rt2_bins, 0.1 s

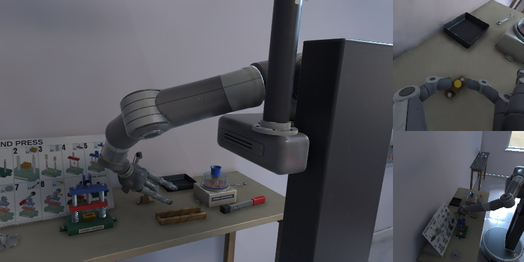R 607 220 48, 43 -56 -71, -76 -65 5, 27, tips 0 -27 158, 30 125 157, 0 24 160, -30 125 157. Base. Camera -539 572 558, 88 -44 -20, -43 -90 5

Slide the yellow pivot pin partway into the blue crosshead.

0 129 129 126 128 128 128 209 128 128 128 128 128 128 128 128 128 128 128 128 128 128 128
